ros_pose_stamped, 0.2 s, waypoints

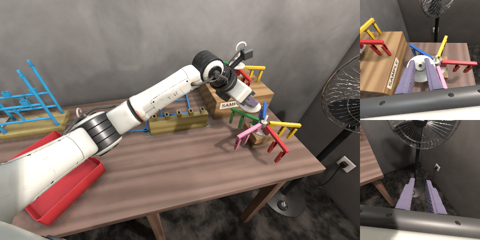R 448 -565 216, 76 -6 -64, -9 -100 0, 28. L 663 -64 193, 52 -56 -64, -73 -68 0, 24. Base. Head 18 44. Camera 148 25 545, 68 22 -69, 31 -95 0
right_pose: {position: {x: 0.4477, y: -0.5653, z: 0.2160}, orientation: {x: 0.906, y: -0.039, z: 0.422, w: 0.017}}
right_gripper: {position: 0.0277}
left_pose: {position: {x: 0.6629, y: -0.0643, z: 0.1930}, orientation: {x: 0.832, y: -0.361, z: 0.387, w: 0.167}}
left_gripper: {position: 0.0241}
base: {forward: 0.0000, left: 0.0000, turn_left: 0.000}
head: {pan: 0.316, tilt: 0.767}

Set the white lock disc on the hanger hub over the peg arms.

right_pose: {position: {x: 0.4486, y: -0.5651, z: 0.2158}, orientation: {x: 0.906, y: -0.039, z: 0.421, w: 0.018}}
left_pose: {position: {x: 0.6631, y: -0.0639, z: 0.1928}, orientation: {x: 0.833, y: -0.358, z: 0.387, w: 0.166}}
left_gripper: {position: 0.0000}
base: {forward: 0.0024, left: 0.0000, turn_left: -0.101}
head: {pan: 0.313, tilt: 0.767}
